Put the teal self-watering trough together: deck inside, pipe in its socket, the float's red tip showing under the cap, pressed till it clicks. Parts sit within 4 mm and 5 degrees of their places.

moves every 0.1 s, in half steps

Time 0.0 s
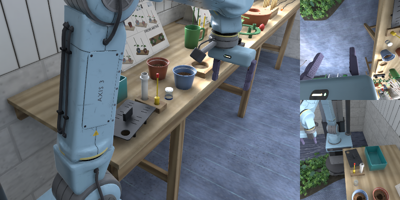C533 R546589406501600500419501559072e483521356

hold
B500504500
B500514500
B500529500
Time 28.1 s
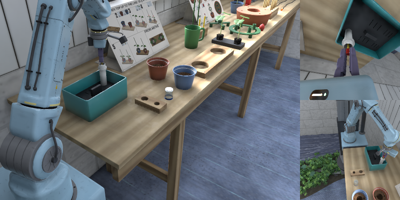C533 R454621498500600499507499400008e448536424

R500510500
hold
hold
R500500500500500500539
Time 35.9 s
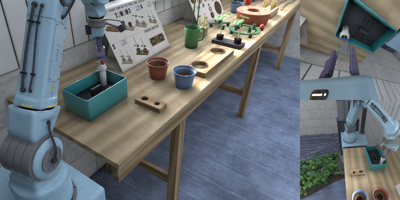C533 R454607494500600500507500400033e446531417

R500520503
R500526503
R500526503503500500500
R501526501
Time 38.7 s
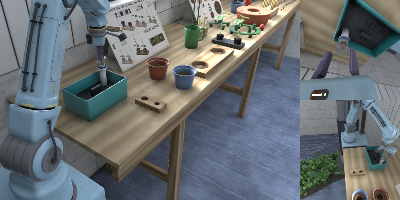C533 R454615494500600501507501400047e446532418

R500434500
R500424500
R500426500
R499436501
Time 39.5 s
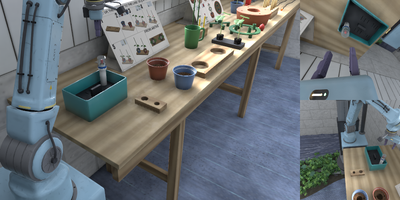C533 R454592494501600501508501400047e444529413

R500500500
hold
hold
hold
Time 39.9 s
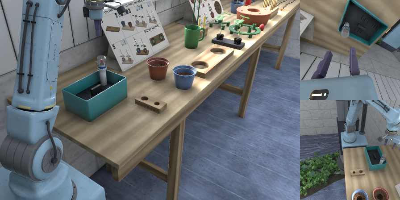C533 R454591494501600501507501400047e444529413

hold
hold
hold
hold
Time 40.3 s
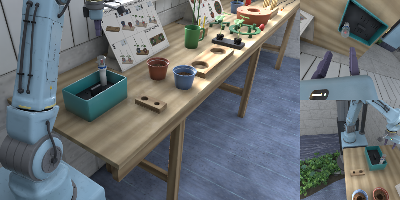C533 R454592494501600501507501400047e444530413

done
